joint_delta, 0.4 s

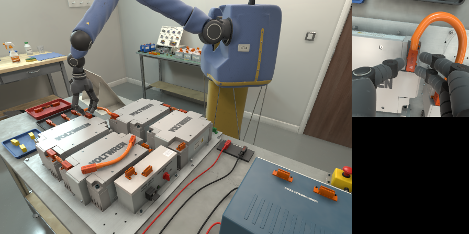R joints 11 121 -55 96 -43 24 -51, 351 -961 35, 3 -3 -100, -77 64 -4, 22, tips 0 -22 176, 15 26 178, -15 19 178. Torso joints 759. Base. Camera 1341 -594 538, -86 9 -50, 11 99 0

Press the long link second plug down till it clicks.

R480496520486480521492486t500506500i500492500m500492500
